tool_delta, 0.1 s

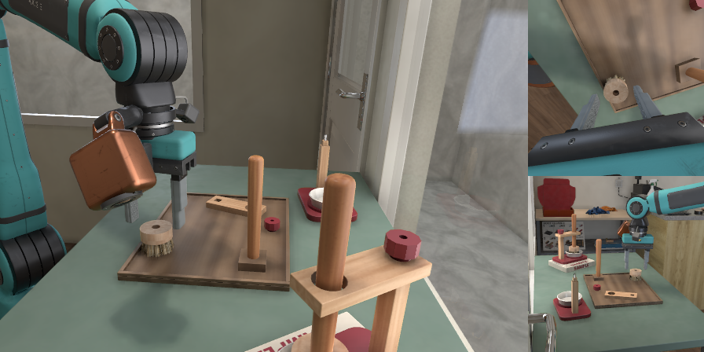R -145 236 476, 0 100 0, 98 0 -21, 61. Camera 299, 1 34 94, 100 -4 0

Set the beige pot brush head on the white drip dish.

R500500519
